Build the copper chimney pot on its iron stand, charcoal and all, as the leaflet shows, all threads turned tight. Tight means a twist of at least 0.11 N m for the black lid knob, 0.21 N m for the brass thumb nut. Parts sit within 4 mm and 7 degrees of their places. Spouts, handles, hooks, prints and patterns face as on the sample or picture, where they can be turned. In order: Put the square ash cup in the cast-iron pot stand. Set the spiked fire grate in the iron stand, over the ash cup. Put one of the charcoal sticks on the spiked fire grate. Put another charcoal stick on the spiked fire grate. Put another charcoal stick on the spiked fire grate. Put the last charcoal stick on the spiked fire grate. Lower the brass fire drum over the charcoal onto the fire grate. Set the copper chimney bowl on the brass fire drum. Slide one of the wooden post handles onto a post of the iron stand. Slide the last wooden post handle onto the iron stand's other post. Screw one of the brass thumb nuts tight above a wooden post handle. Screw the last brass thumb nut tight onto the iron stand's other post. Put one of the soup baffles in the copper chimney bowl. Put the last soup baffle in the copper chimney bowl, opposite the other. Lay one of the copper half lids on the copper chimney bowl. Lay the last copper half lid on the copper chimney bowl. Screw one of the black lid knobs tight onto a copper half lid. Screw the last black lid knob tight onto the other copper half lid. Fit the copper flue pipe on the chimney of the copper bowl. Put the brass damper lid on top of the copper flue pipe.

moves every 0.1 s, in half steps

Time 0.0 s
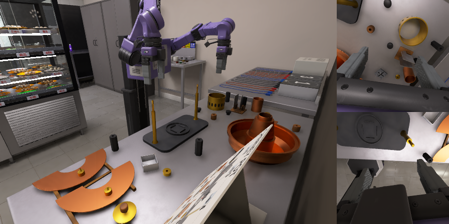C525 R485547425500600500452500412094e477466504 L573553493500600500548500588094e553502575

hold
R500494500 L500494500
R500480500e500482500 L500480500e500482500
R500462500e500464500 L500462500e500464500
R500450500e500448500 L500450500e500448500
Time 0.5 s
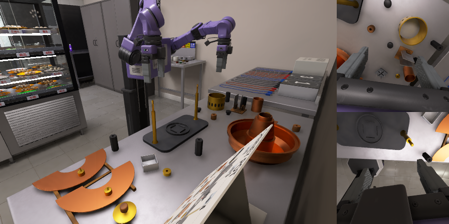C525 R485545424500600500452500412094e477464504 L573550493500600500548500588094e553499575

R498452502e502448498 L500452502e502450502
R500466502e502462500 L500466502e502464502
hold
L500496500
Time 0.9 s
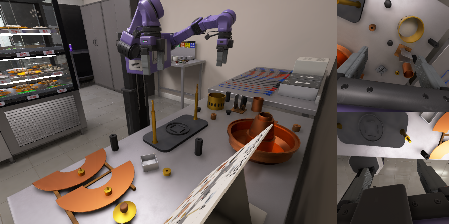C525 R485538425500600500452500412094e478457504 L573544494500600500548500588094e553493575

hold
hold
R498498500
hold
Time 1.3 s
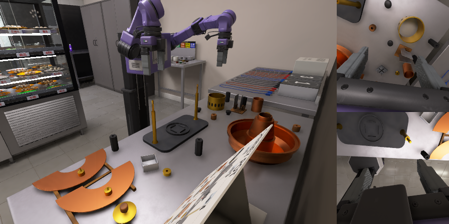C525 R485538425500600500452500412094e478457504 L573544493500600500548500588094e553493575

R498502496500498500486
R499510482500492500500
R497520464500484500500
R493532440500472500500
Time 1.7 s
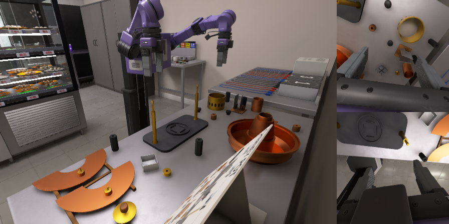C525 R484540421500600500457500410080e477457501 L573544494500600500548500588094e553493575

R491544420500464500500
R488550409500456500500
R488554403498454500500e492532398
R488554401498454500500e490540399
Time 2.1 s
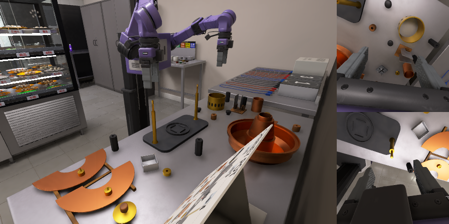C525 R483548407500600501479501402080e476460486 L573544493500600500548500588094e553493575

R488556401498454500500e490546401
R490564402498454500500e486554401
R490578408498456500500e486560405
R492598422498462500500e491568412
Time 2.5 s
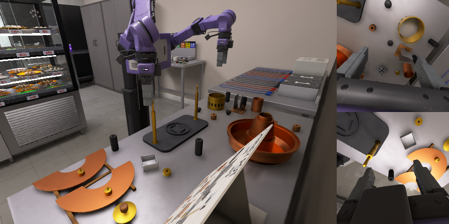C525 R481559392500600501505501400080e474469470 L573544493500600500548500588094e553493575

R493614436498470498500e495572420
R494624448498476498500e500578428
R494628454498478498500
R495628458498480500500
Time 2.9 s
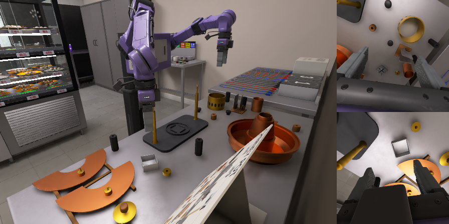C525 R480578383500600500519500402080e473481457 L573544493500600500548500588094e553493575

R495622460498480500500
R495602466498484500500
R496578474498488498500
R499546484
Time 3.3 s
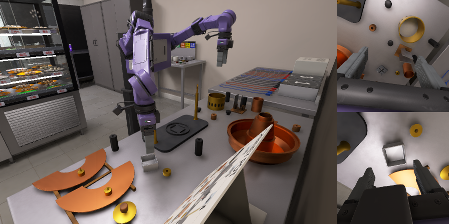C525 R479595377500600500527500404080e472494449 L573544493500600500548500588094e553493575

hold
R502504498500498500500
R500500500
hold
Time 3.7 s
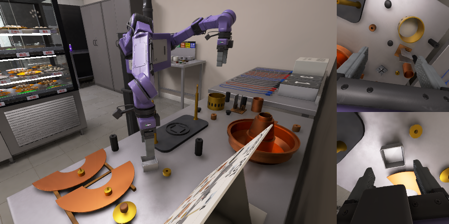C525 R479596377500600500529500404080e471497448 L573544493500600500548500588094e553493575

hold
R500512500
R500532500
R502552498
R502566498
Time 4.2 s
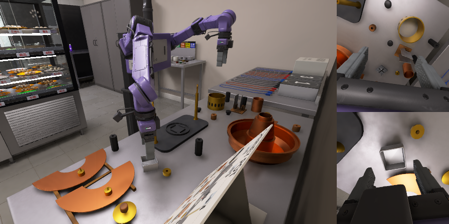C525 R479600377500600500529500404080e471500447 L573544494500600500548500588094e553493575

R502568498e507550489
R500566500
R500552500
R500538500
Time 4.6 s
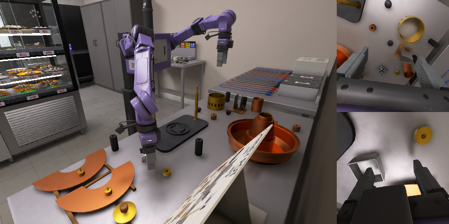C525 R479611376500600500529500404080e472508445 L573544493500600500548500588094e553493575

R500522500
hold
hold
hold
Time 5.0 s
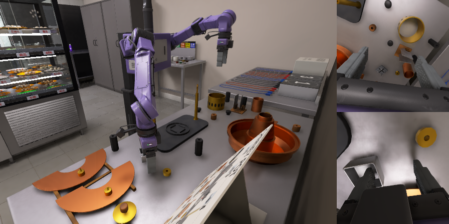C525 R479614376500600500529500404080e472510444 L573544493500600500548500588094e553493575

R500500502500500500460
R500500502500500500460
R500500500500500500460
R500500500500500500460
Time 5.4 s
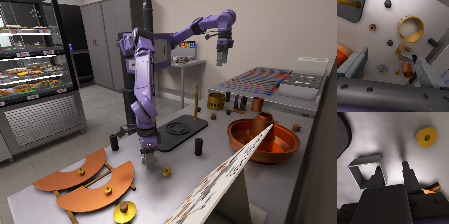C525 R479614376500600500529500404039e472510444 L573544493500600500548500588094e553493575

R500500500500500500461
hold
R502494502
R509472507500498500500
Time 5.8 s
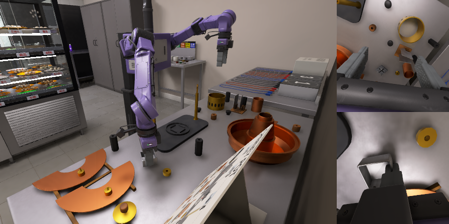C525 R479614376500600500529500404002e472510444 L573544493500600500548500588094e553493575

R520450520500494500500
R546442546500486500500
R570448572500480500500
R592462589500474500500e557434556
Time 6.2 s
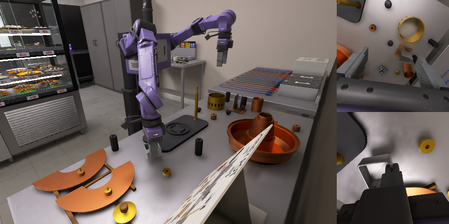C525 R485606382500600500534500406002e475500448 L573544493500600500548500588094e553493575

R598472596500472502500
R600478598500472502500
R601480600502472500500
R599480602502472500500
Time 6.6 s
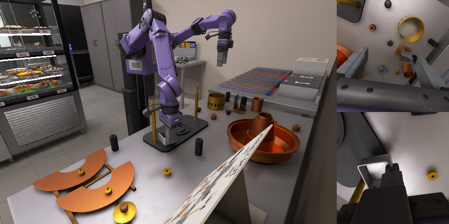C525 R501602397500600499548500413002e485491459 L573544493500600500548500588094e553493575

R589482607502472500500
R560482617500472500500e532452570
R529484628500472500500e520442573
R497486635502474500500
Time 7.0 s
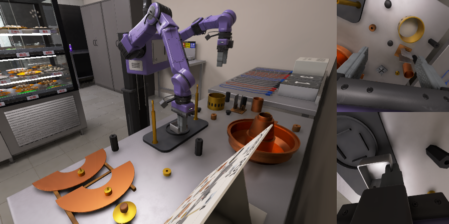C525 R513599416500600499562499421002e490484469 L573544493500600500548500588094e553493575

R477488630502476500500
R473490613502480500500
R477494584500486500500
R486496551
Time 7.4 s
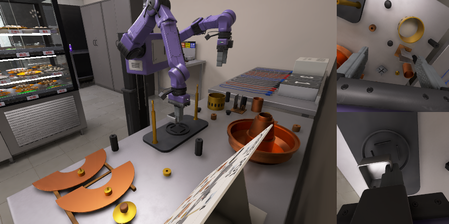C525 R510598435500600499571499429002e489474478 L573544494500600500548500588094e553493575

R492498525502496502500
hold
hold
hold
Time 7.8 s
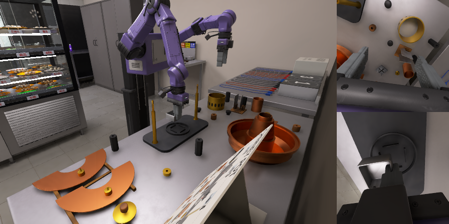C525 R509598438500600500572500430002e488473480 L573544493500600500548500588094e553493575

R502502498
R509512489
R518524478
R526536470
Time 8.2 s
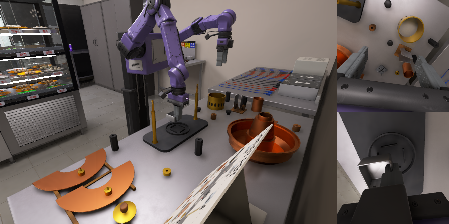C525 R510599436500600500572501430002e489475478 L573544494500600500548500588094e553493575

R526542470
R520542478
R511538489
R504530498
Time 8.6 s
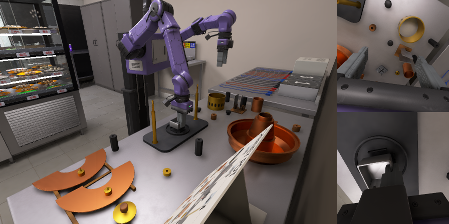C525 R514606432499600500572501430002e492481474 L573544493500600500548500588094e553493575

R500524500
R500518500e510516495
R500516500502500500500
R500512500
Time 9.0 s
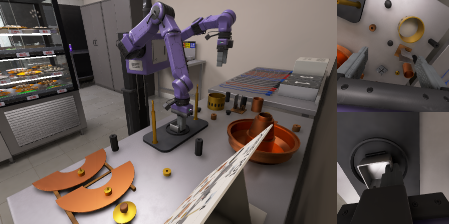C525 R514610432500600500572501430002e493484473 L573544493500600500548500588094e553493575

hold
hold
hold
hold
R498502502500500500516
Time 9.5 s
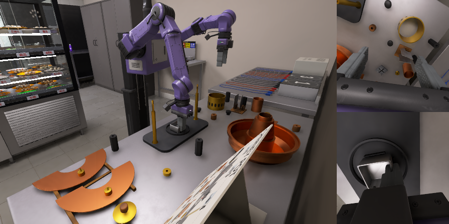C525 R514610432500600501572501430002e494485472 L573544494500600500548500588094e553493575

hold
hold
R500500500
R500486500 L505502512500496500486
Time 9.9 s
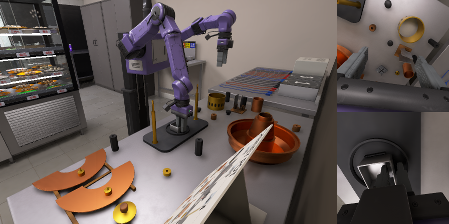C525 R514611432500600501572501430018e494485472 L573544493500600500548500588094e553493575

R500460500 L513508533500488500500
R494430500500508500500 L528516566500478500500
R486406501500520500500 L542526597500466500500
R476400500500534500500e474436550 L554532620500458500500
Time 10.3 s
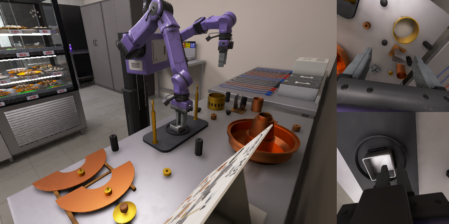C525 R513602432500600501569501428018e491478476 L576546501500600500539500592080e559491584

R468406499500544500500 L559536630500454500500
R464418499500548502500 L559538632500454500500
R464426497500550502500 L559538632500454500500
R464430497500550502500 L557538632500452500500
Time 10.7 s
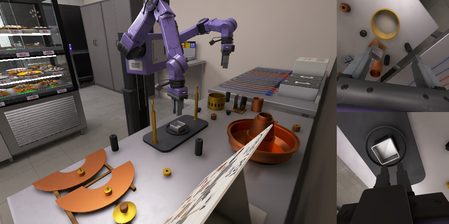C525 R508588432500600500549500413018e487470483 L586552522500600500514500599080e567492604

R464430497500552500500 L559538634500452500500
R462428499500552500500 L557540632500452502500
R462428499500552500500 L559540632502454502500
R462428499500550500500 L559540632502454502500
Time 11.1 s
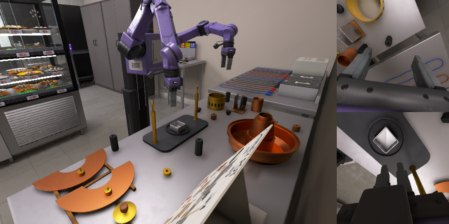C525 R502576432500600500522500402018e483464490 L596558544500600499487501599080e570495623

R462430497500550500500e488478547 L559538632502454500500
R462430497500550500500 L559538632502452500500
R462430499500550502500 L559538632500452500500
R464428499500550502500 L559540634500452500500
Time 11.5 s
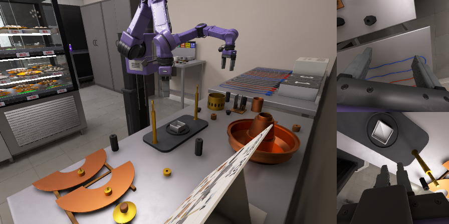C525 R495564431500600500493500400018e481460498 L606565565500600500461500592080e568499639

R464428499500550500500 L559540632500454500500
R466436497500546500500 L559538632502454500500
R472448498500538500500 L559538632502454500500
R480464498500528500500 L559538632502452500500
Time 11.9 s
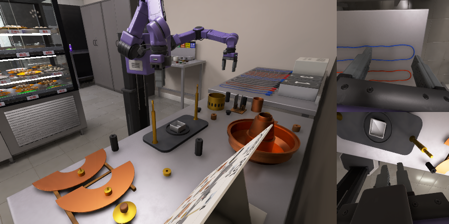C525 R490554431500600500467500405018e478458504 L616571586500600500439500579080e565504652

R490480499 L559538632502452500500
L559540632502452500500
L559540632502452500500
L559540632500452500500
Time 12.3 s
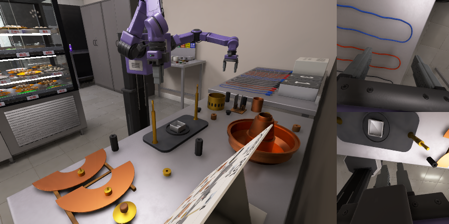C525 R489551431500600499461500408018e478457505 L626577608500600500420500559080e561508659

L559538632500454500500
L559538632500454498500
L559538632502454498500
L552534618502458498500
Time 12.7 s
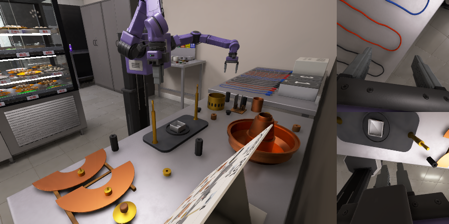C525 R489551431500600499461500408018e478457505 L635584629500600499407500536080e560512662

L544528599502464500500
L532518568500476500500
L517510537
hold
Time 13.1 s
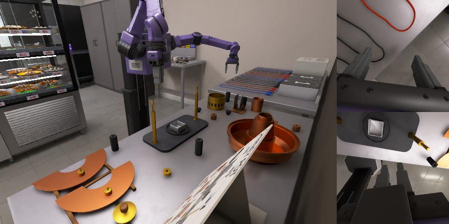C525 R489551431500600499461500408018e478457505 L642588642499600499402499521080e562514660

L502500502502498498500
hold
hold
L500500500
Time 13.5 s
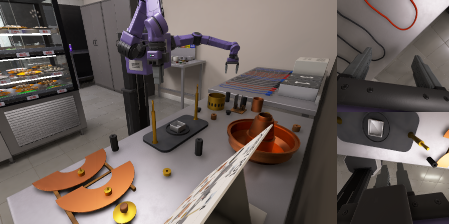C525 R489551431500600499461500408018e478457505 L642588642500600500402500520080e562514660

hold
B500500495
B501500486
B502500475
R498502498 L500498496 B503500464
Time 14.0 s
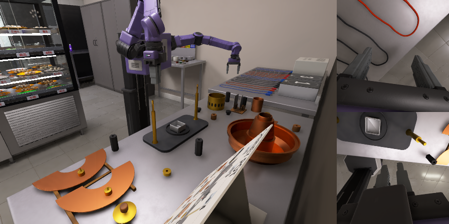C525 R484551430500600499458499409018e476457504 L644588636500600500403500523080e565514656

L501498494 B504500455
R496500498 B505500446
B505500439
L500500498 B505500431
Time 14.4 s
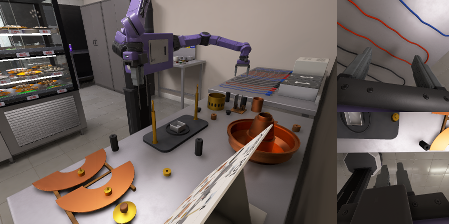C525 R464551427500600499445500416018e467457501 L653588606500600500407500537080e578514638

B506500426
L498498498500502500500 B507500421
R498502498 L500500496 B507499418
B507499415
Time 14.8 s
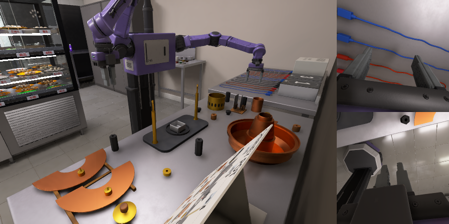C525 R433551427500600499428500431018e453457499 L658588560500600500418500557080e591514608

B507499415
B507499416
B507499418
B507499421
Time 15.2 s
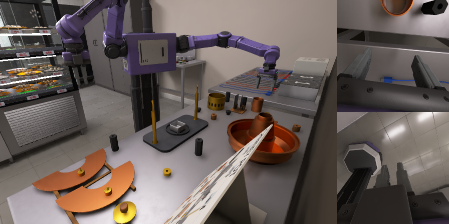C525 R401551436500600499413500450018e438457501 L651588510500600500434500576080e598514573

B506500426
L500498502 B506500432
B505500439
R502498502 L500498504 B505500446
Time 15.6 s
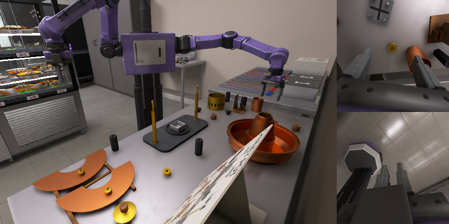C525 R377551448500600499405500468018e426457505 L637588472500600500451500587080e597514543

R502498500 B503500455
L502500502 B503500465
L502500502 B502500475
R502500500 L502500504 B501500485
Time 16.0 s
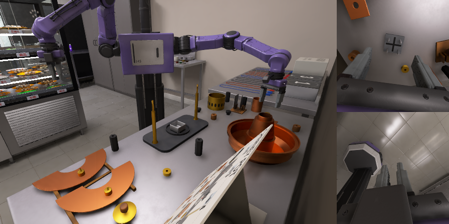C525 R365551457500600499402500479018e420457508 L626588452500600500460500592080e595514528

R504500498 L502500504500498500500
hold
hold
hold
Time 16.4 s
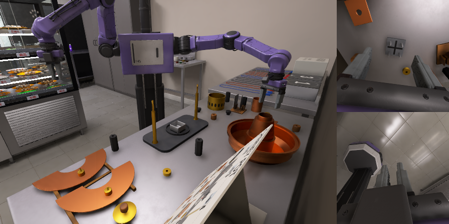C525 R364551458500600499402500480018e419457508 L625588451500600500461500592080e594514527

hold
L500500500
hold
hold
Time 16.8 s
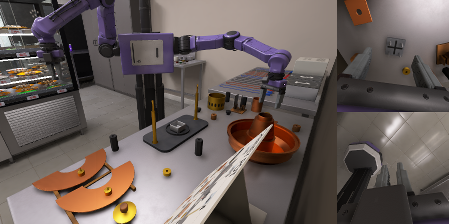C525 R364551458500600499402500480018e419457508 L626588451500600500461500592080e594514527

L507516509500498500500
L514530519500496500500
L518542527
L520542526500496500500
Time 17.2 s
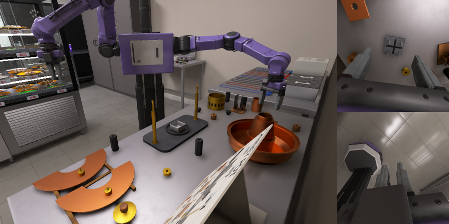C525 R364551458500600499402500480018e419457508 L627591453500600500459500591080e595515528

L516530519
hold
L502506504
hold
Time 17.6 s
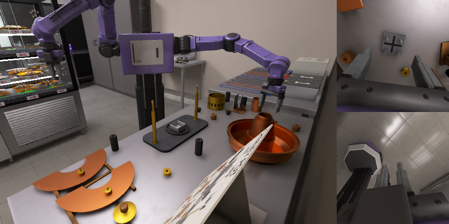C525 R365551458500600499402500480018e419457508 L629595456500600500458500591080e595516529

hold
hold
L500516500
L498534498
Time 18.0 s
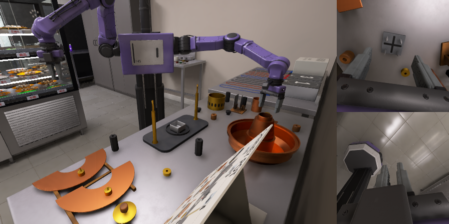C525 R365551458500600499402500480018e419457508 L629596456500600500458500591080e595517529

L498550498
L498556498
L500556500
L500554500
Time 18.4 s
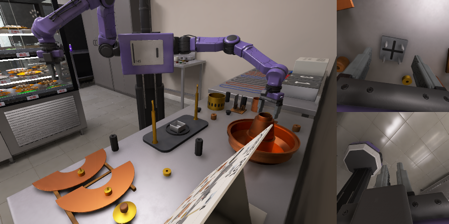C525 R365551458500600499402500480018e419457508 L629605456500600500458500591080e594520526

L500552500
L500548500
L498538500
L500526500
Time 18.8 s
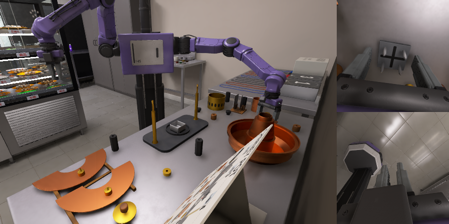C525 R365551458500600499402500480018e419457508 L629613456500600500458500591080e593523523

hold
hold
hold
L500500500
L500500500500498500460
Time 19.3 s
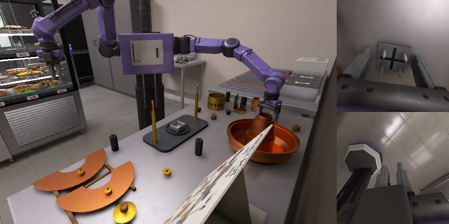C525 R365551458500600499402500480018e419457508 L629614456500600500458500591080e593524523

L500500500500498500460
L500500500500500500460
L500500500500500500490
L494486500500500500490
L486462499500498500490
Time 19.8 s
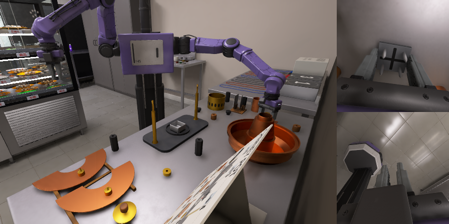C525 R365551458500600499402500480018e419457508 L629614456500600500458500591058e593524523

L459444493498496500500
L423444488500494500500
L388454483500490500500
L370464479500490500500
